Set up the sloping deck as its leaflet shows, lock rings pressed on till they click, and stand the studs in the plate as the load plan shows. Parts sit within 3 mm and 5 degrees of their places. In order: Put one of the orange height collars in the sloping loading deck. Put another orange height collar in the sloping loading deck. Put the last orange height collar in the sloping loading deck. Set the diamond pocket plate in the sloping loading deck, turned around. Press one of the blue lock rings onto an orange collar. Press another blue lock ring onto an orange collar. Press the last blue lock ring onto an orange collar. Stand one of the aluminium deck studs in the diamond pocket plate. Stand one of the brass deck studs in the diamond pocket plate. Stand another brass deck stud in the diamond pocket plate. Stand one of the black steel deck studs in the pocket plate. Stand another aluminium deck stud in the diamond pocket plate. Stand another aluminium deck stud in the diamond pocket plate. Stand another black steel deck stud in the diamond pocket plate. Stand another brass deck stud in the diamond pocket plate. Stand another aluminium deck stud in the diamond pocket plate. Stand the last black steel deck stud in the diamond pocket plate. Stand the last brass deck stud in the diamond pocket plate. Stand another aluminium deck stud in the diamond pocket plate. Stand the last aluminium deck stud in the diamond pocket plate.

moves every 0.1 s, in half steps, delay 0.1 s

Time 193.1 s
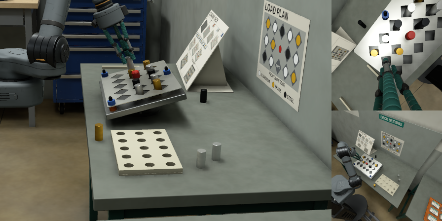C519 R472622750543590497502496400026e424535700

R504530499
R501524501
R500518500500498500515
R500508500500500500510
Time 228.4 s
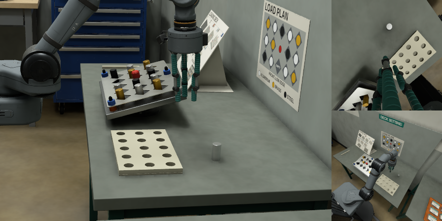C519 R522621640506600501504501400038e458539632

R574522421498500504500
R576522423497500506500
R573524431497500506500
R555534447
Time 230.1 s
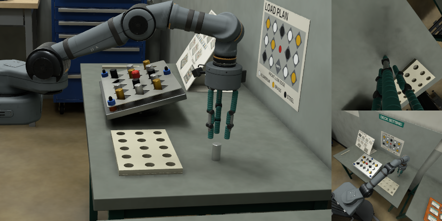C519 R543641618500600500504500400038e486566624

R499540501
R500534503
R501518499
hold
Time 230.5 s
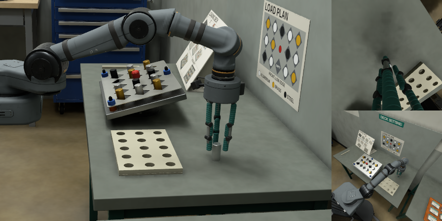C519 R543649618500600501504501400038e486568623

R500500500
R500500500500500500477e497506497
R500500500
hold
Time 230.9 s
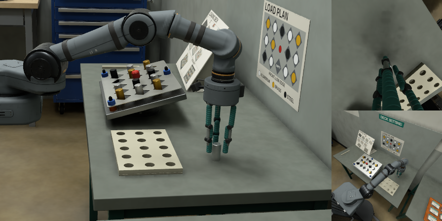C519 R543650618500600501504501400036e486569623

hold
hold
hold
hold
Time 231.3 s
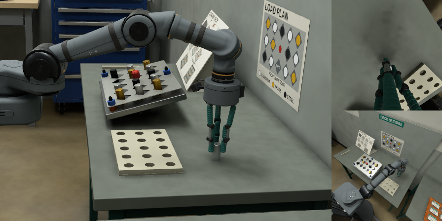C519 R543650618500600501504501400024e486569623

hold
R499466501
R495432507
R480416526499500499500
R462422548500500497500
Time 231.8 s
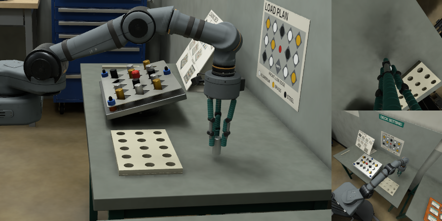C519 R543643619500600501504501400024e485566624

R449436566500500497500
R440450574500500497500
R438458581500500497500
R437460582502500496500
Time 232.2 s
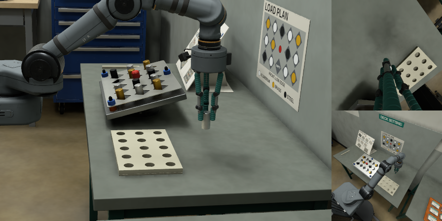C519 R533629631504600500504500400024e473551629

R437460582503500497500e438460521
R437460579503500497500
R437462579503500497500
R437464582502500496500
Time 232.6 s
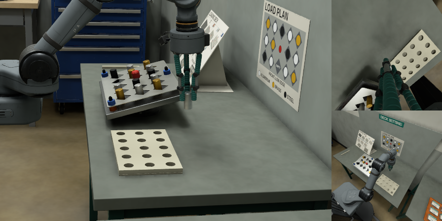C519 R520621648508600501504501400024e458541634

R437468585500500497500
R437470585500500497500
R435476583502500496500
R435480583502500496500
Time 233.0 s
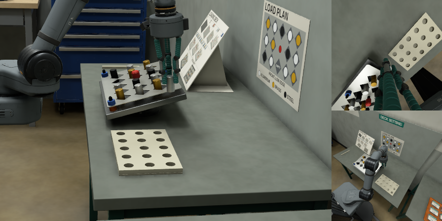C519 R506614666512599501504501400024e447534639

R434484585502500496500
R435486586502500496500
R435492586502500496500
R432496586502500496500
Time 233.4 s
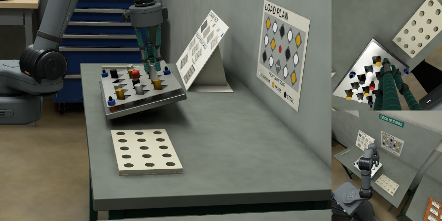C519 R492610684516599502504501400024e438531644

R432500586502498496500
R432504586502498496500
R432508586502500496500
R432508586502500496500
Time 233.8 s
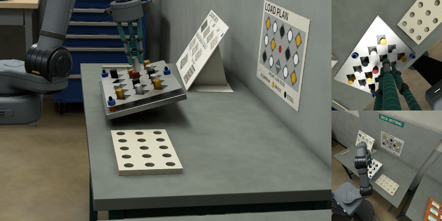C519 R478610702520598503504502400024e434530651

R434508588502500496500
R435510583503500494500e487514560
R443520579502500493500e485520557
R452532569
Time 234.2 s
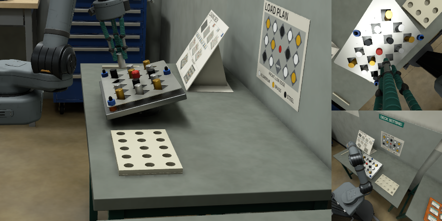C519 R464612721523597503504502400024e431532664

R474546548501498499500
R497552524
R508548506
R510538499
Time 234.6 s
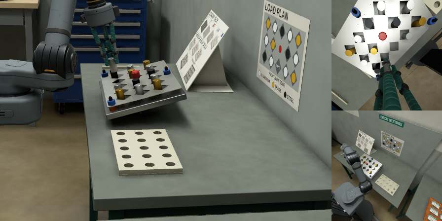C519 R458621732526597503504502400024e430536674

R507522499
hold
hold
hold
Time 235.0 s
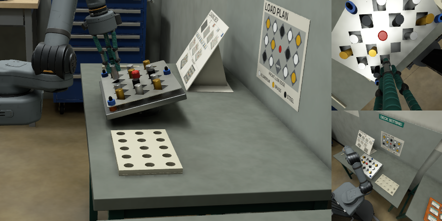C519 R459626732526597504504503400024e431538675

hold
R503514500
R507526502
R506532500501500499500
R503528500
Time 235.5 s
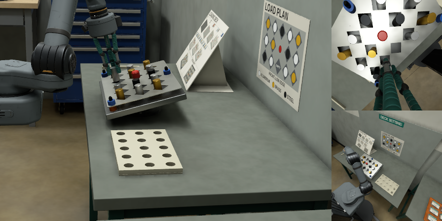C519 R460629732526597504504503400024e431539676

R500522500
R500516500501500501515
R501510499501500501510
hold
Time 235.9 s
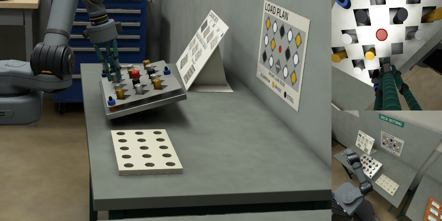C519 R460634732526596505504504400024e431540677

R500500500
hold
hold
hold
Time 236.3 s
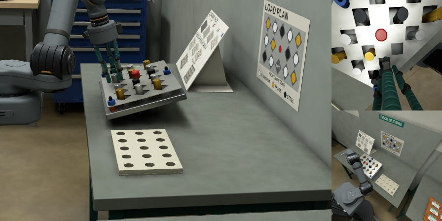C519 R461635732526597505504504400034e431540677

R492470500499500499506
R483440499499500499526
R479420503500500500500
R475412512
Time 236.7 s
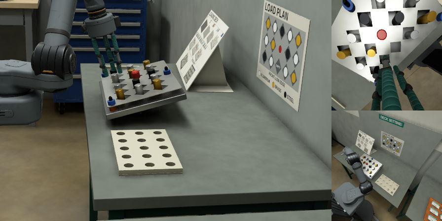C519 R458626732526596505504504400046e430538675

R473412524
R471418537
R474432537
R480448532
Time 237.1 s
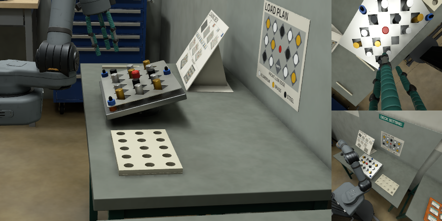C519 R452608737525597505505504400060e429534675

R491472517
R497490506
hold
hold
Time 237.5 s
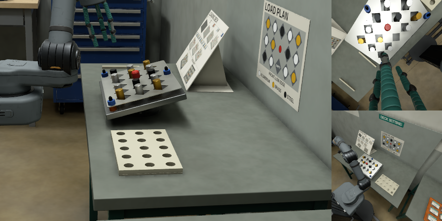C519 R450603740525597505504504400060e428534679

hold
R500480500500500500540
R500458500500500500540
R501452501500500500540
R501460501499502499540
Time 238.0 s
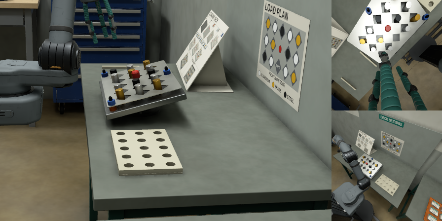C519 R450599740525597505505504400068e428533679

R500476500499502499540
R500492500500500500540
R500500500500500500535
hold
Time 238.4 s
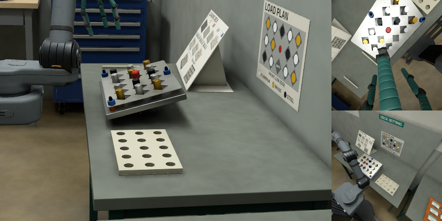C519 R450593740526597505504504400102e428532680

hold
hold
hold
hold
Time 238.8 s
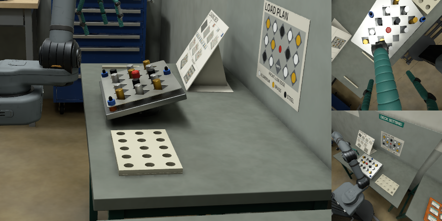C519 R451593741526597504504504400128e428532681

hold
hold
hold
hold
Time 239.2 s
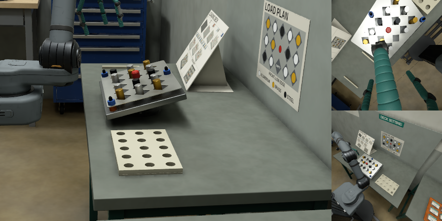C519 R451593741526597504504503400128e428532681

hold
hold
hold
